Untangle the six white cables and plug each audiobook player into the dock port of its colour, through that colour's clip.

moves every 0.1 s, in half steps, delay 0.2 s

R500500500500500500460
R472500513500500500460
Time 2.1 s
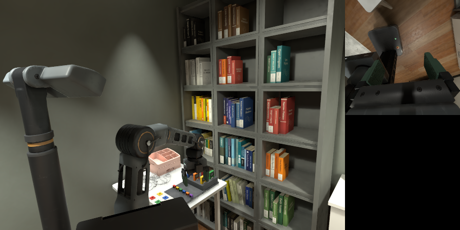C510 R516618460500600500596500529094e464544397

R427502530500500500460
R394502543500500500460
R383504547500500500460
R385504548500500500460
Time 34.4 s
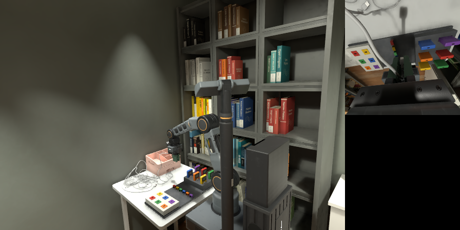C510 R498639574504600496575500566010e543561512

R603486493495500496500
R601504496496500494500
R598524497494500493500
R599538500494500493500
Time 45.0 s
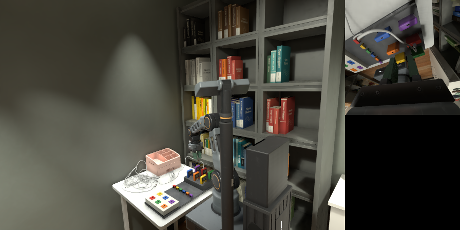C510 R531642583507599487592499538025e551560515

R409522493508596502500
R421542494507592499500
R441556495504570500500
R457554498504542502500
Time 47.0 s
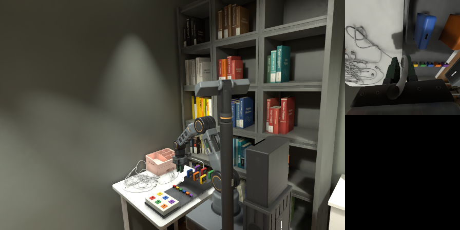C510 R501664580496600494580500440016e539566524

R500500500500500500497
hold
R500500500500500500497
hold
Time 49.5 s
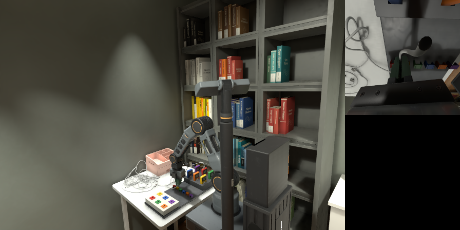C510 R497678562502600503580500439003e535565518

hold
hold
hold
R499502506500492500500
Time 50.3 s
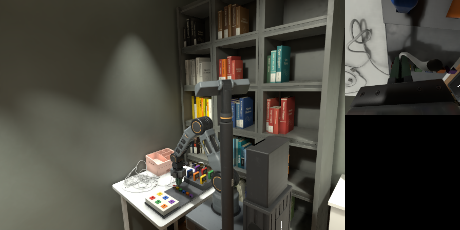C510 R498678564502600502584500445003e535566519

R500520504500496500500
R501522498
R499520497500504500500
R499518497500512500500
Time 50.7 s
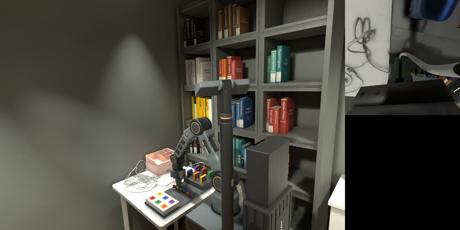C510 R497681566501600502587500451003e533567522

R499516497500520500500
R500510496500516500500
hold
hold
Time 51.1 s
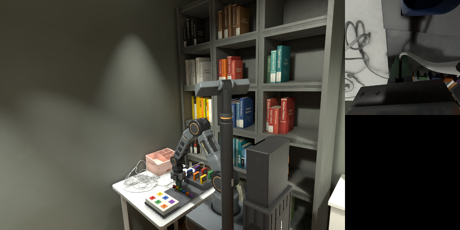C510 R497684565502600502582500443003e532569523

hold
R497502501500504500500
R497500503500508500500
R494500504500512500500
R493500506500516500500
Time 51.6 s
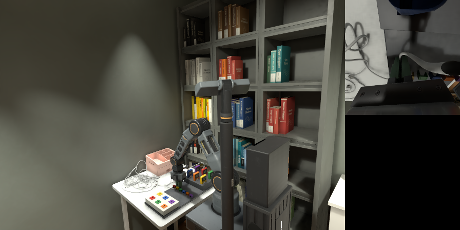C510 R497684565501600502580500441003e532569523

R490500507500520500500
R490500507500518500500
R494500504500512500500
hold
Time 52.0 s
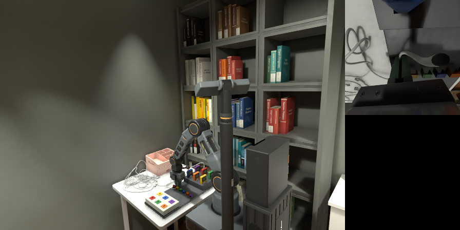C510 R496684566502600501574500433003e531569524

hold
R497502507500506500500
R495502511500514500500
R496500509
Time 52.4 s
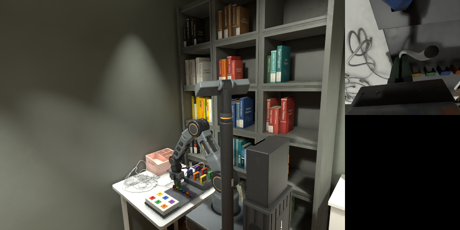C510 R495684567502600501570500429003e530569524

hold
hold
hold
R500500500501502498514
hold
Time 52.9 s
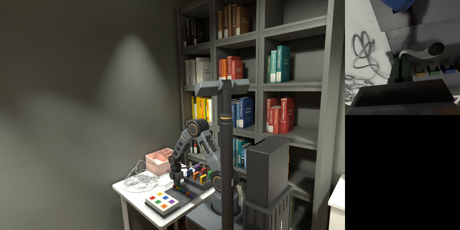C510 R494684568502600501566500425003e530570525

R499502502500500500500
hold
R500500500
hold
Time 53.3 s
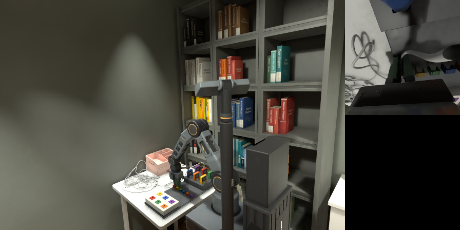C510 R494684568502600501565500424014e530570525

hold
hold
R496460498
R490420493500500500503
R480400486
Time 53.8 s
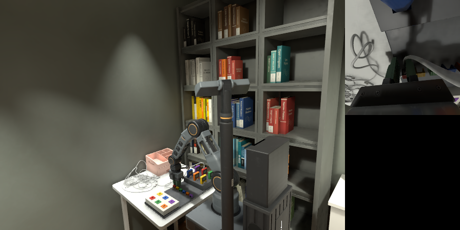C510 R494684568502600501565500424017e530570525

R471416487500494500500
R457452502500466500500
R451490519500432500500
R449512529498408499500
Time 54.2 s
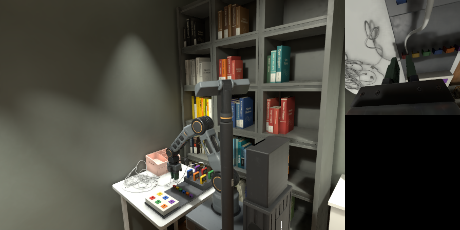C510 R490667566502600502566500425020e535564517

R452514526497398501500
R456512524497396501500
R458512525499394502500
R457512526500394500500
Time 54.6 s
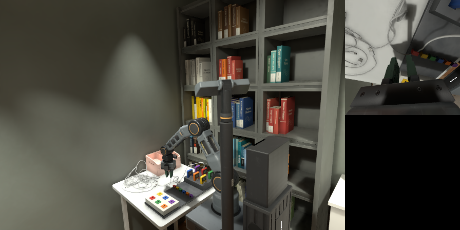C510 R480666570501600502597500474020e530568521

R460516525500394500500
R467524520498394499500
R474534514498396499500
R477542511500394500500
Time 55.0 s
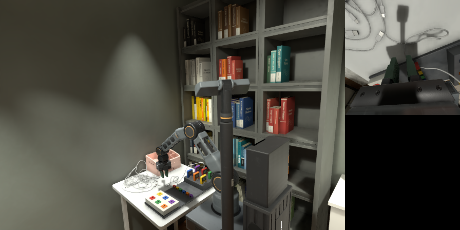C510 R471669575500600501588500548020e523574525

R480546510500400500500
R485540508500434500500
R488532508500468500500
R493516506
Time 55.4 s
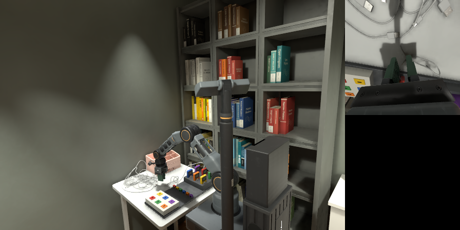C510 R466677578500600500533500594020e518580530

hold
hold
hold
hold
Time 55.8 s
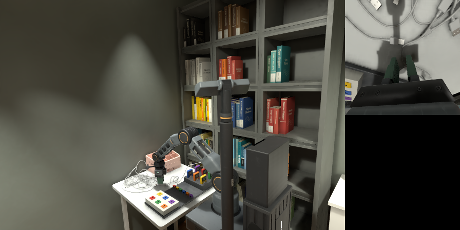C510 R465681579500600500519500598020e516583532

R501518498
R500536496
R499540497
R500530500
R500516500
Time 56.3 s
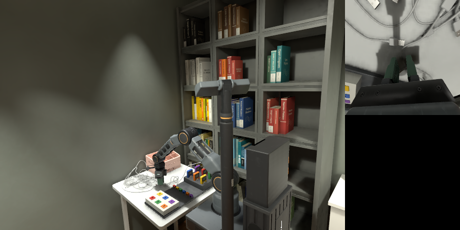C510 R465685579500600500519500598020e515584532

hold
R500502500
R500502500500500500492
hold
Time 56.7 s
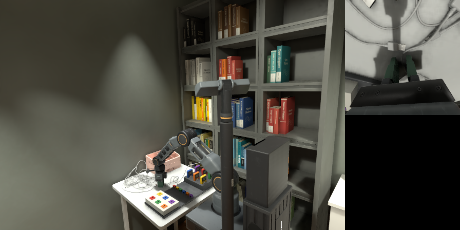C510 R465689579500600500519500598020e514586533

hold
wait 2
R500502500500500500494
hold
R500502500500500500497
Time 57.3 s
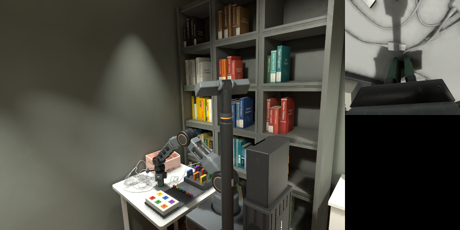C510 R465689579500600500519500598005e514586533

hold
hold
hold
hold
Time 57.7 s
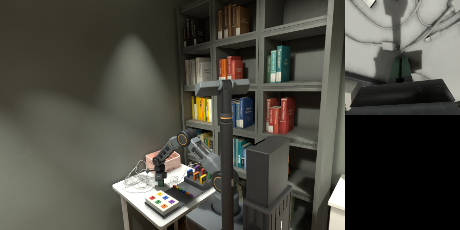C510 R465689578500600500519500598003e514586533

R514474493
R528446487
R538430489
R540434494
R543436502499510497500
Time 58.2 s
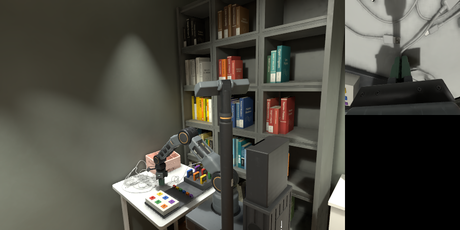C510 R467684577500600500519500598003e517582531

R546440510500526500500
R545458527500552500500
R544476543500578500500
R545492556498592499500
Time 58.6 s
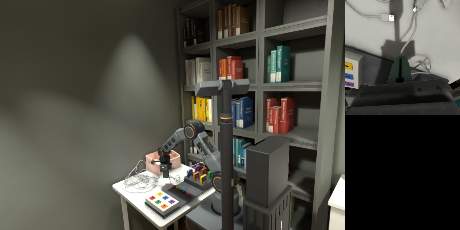C510 R476670578500600500527500596003e525573527

R544504562500592500500
R538516566501592498500
R530524564501590498500
R521532565500588500500
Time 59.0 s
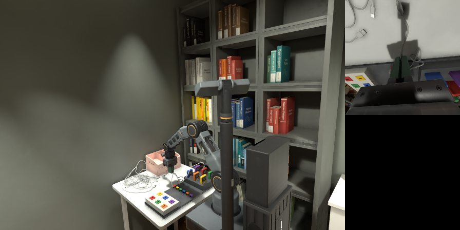C510 R485667588500600500577501564003e529574531

R517540563502586501500
R512544559502582501500
R510544551500574500500
R508544539500548500500
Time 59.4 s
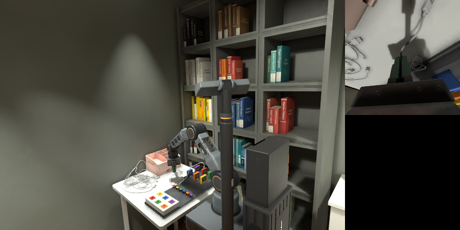C510 R490674602500600500600500506003e529581540

R506542525
R506540516
R505538513
R504526506
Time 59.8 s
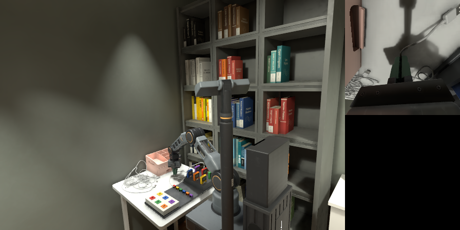C510 R492683610500600499596500470003e528589547

hold
hold
hold
R500500500500500500523
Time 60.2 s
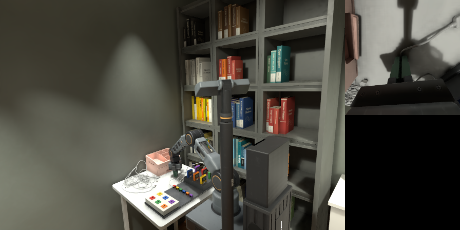C510 R493689612500600500596500471003e527592549

hold
hold
hold
hold
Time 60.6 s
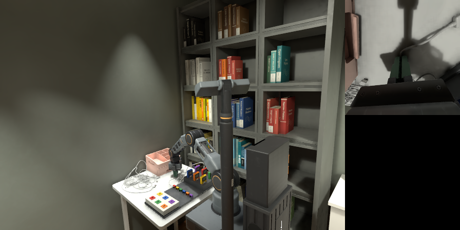C510 R493688612500600500596500471003e527592549

hold
R500494500
R500466500
R500434500
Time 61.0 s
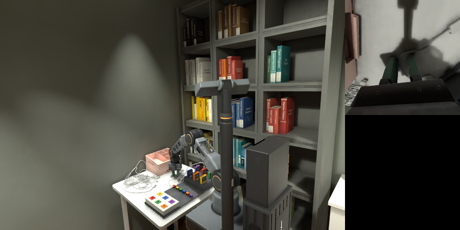C510 R493688612500600500596500471026e527592549

R500416500
R500420500
R499450502
R500482500
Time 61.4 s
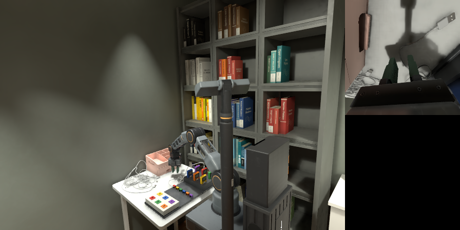C510 R493677612500600500596500471026e529587546

hold
hold
R500500500
hold
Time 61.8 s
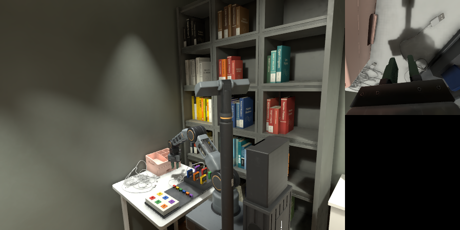C510 R493671612500600500596500471026e530585544

hold
R525496507500468500504
R551490515500432500500
R563488516500410500500
R555488514500400500500
R551490513500396500500
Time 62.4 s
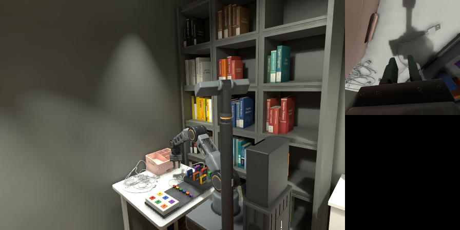C510 R498670613500600500600500493026e532584545

R547492513500396500500
R541506512500394500500
R532524508500396500500
R523538506500394500500
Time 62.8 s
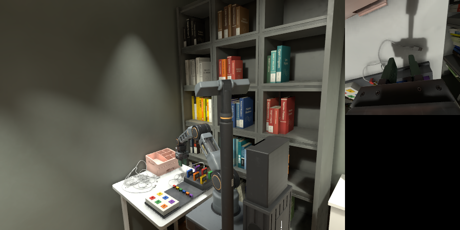C510 R509668616500600500579500561030e538582545

R520546505501398498500
R515550505501414498500
R514548502500436500500
R510530502500464500500
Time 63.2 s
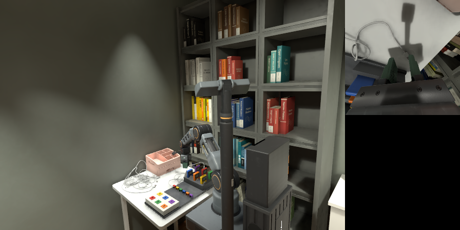C510 R514675618500600500517500599030e539584548

R506512501500486500500
hold
hold
hold
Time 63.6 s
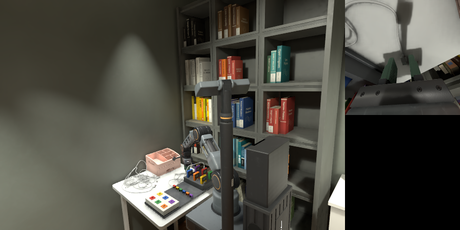C510 R516681618500600500486500599030e539586550

R501518503500506500500
R503536503500510500500
R503542503500508500500
R502530501
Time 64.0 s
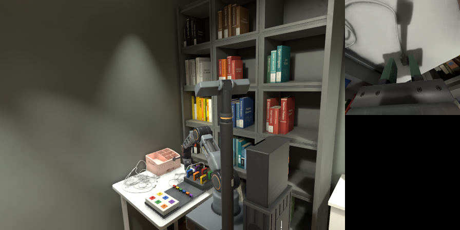C510 R517684618500600500489500599030e539587551

R500516500
hold
hold
R500504500
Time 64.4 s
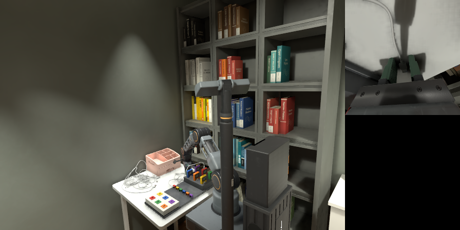C510 R517689619500600500491500600030e539590553

R500506500
hold
hold
R500504500
R500502500500500500470
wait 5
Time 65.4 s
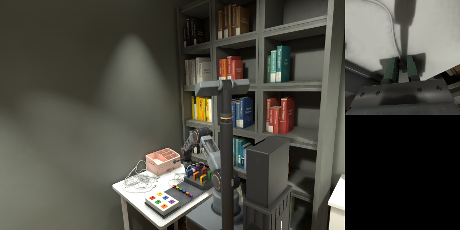C510 R517689619500600500491500600017e539590553

hold
hold
R489454490499506502500
R479408479500512504500
R470386469501522507500
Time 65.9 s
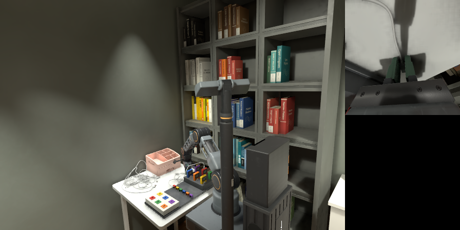C510 R517688619500600500491500600015e539590553

R465402462499532511500
R447434447500536513500
R433464429505536513500
R423486418505536513500
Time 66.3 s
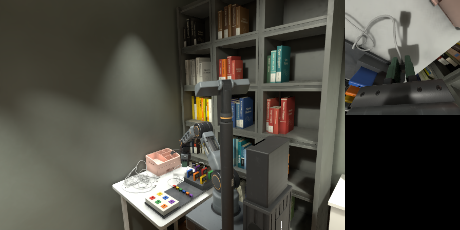C510 R509666610492600501513500599015e540576540

R420494412505538513500
R418500411505538513500
R418500411507538514500
R418500411505536513500
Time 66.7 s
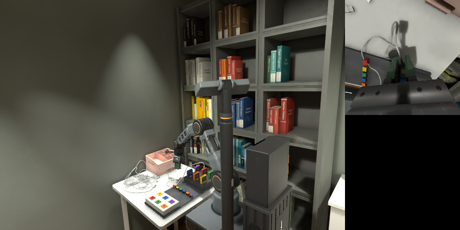C510 R495665594486599508536498593015e538570530

R420500412505536513500
R423510418505536513500
R429524425507536514500
R446552444506532511500
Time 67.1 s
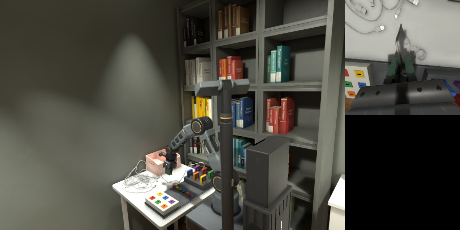C510 R478665576480597517559498581015e535566519

R464574463505526509500
R478574476503516503500
R482560481
R490534489
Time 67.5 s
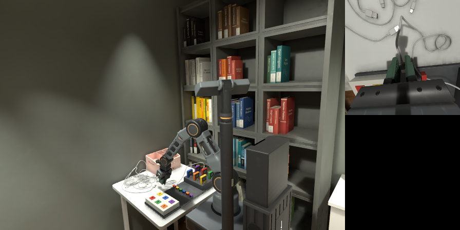C510 R468676565478594525575500567015e527568516

R497512497
hold
hold
R500500500500500500508
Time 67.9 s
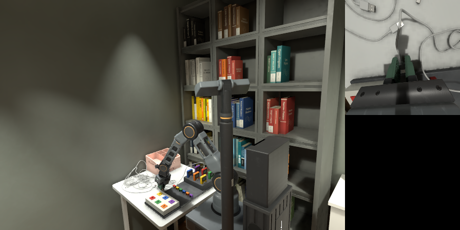C510 R466682563478594526576500566015e522571518

hold
hold
hold
hold
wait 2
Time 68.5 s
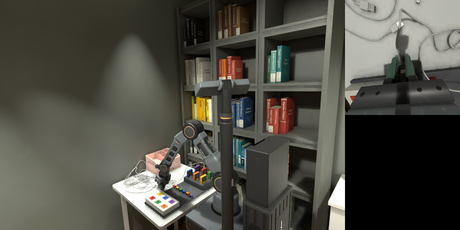C510 R466682563478594526576500566015e522571518

R504510495
R509518491
R510516487
R510508489
R509498491
R509492491
